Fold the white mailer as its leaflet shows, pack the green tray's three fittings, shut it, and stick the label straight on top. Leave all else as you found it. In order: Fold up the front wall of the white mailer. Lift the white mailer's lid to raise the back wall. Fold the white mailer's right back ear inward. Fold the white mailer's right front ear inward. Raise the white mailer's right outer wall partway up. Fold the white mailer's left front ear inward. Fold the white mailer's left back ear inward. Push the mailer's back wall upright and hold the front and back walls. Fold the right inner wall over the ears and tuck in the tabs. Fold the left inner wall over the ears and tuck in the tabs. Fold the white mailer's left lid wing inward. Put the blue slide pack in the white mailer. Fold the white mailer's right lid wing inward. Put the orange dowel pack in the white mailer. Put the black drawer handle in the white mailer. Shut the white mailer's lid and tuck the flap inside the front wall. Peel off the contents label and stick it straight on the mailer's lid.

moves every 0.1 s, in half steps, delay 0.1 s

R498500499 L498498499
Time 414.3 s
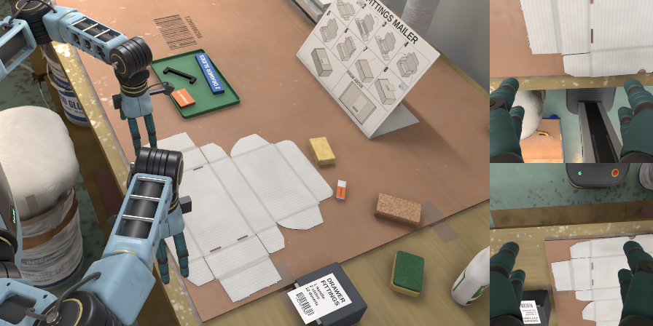C548 R478717385500600500461500592112t519434631i519566631m481566631r481434631e463652310 L455730472500600500539500408112t519566631i519434631m481434631r481566631e393685516

B504504495
B512514483
B523526469
B530533461
B530533461
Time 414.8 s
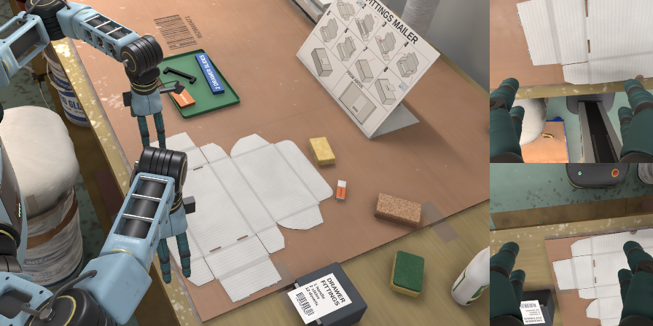C548 R481717388500600500468500595112t519434631i519566631m481566631r481434631e460652316 L464729476500600500532500405112t519566631i519434631m481434631r481566631e407685525

B523525469
B512513483
hold
hold
L495498496
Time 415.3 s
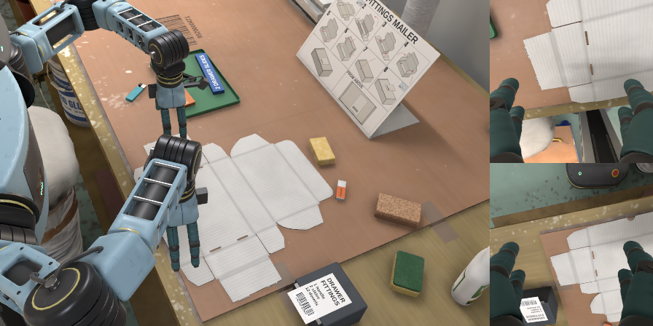C548 R484717391500600500474500596112t519434631i519566631m481566631r481434631e458653319 L473729480500600500526500404112t519566631i519434631m481434631r481566631e418685532

hold
hold
hold
hold
hold
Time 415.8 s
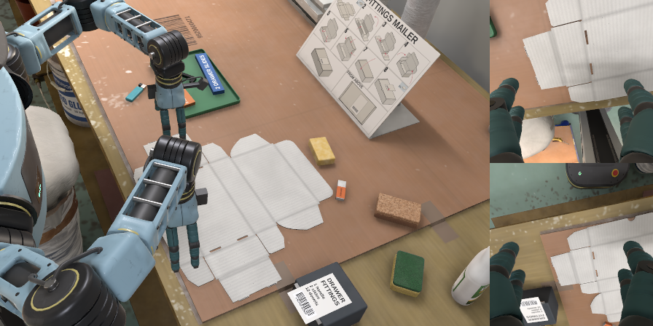C548 R484717391500600500474500596112t519434631i519566631m481566631r481434631e459652319 L473730480500600500526500404112t519566631i519434631m481434631r481566631e417685532

hold
hold
hold
R496500502502500501500
R490502513509498504500
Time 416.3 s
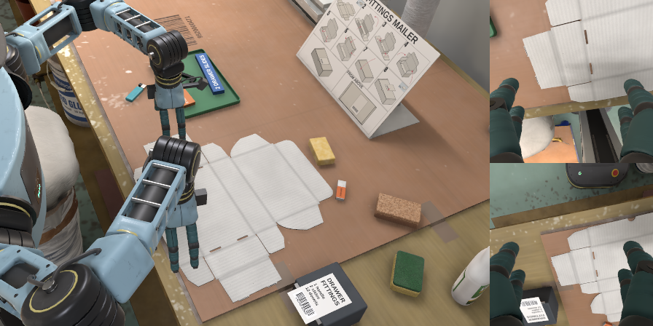C548 R484717391500600500474500596112t519434631i519566631m481566631r481434631e459652319 L473730480500600500526500404112t519566631i519434631m481434631r481566631e417685532

R483506530519496512500e506508499
R476510552531494519500e508512499
R467508573546496525500e511518496
R464500593560498530500e513526492
R467488610575504534500e514532491
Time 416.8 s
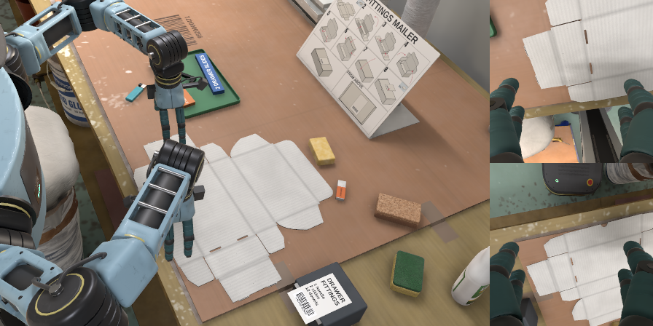C548 R479718403486596524473473592112t519434631i519566631m481566631r481434631e460655319 L473730480500600500526500404112t519566631i519434631m481434631r481566631e417685532

R481470621586512535500e516540489
R506450628596526532500e516546485
R542434620601544529500e513550480
R588430599599564525500e511556478
R638440566589584522500e512560481
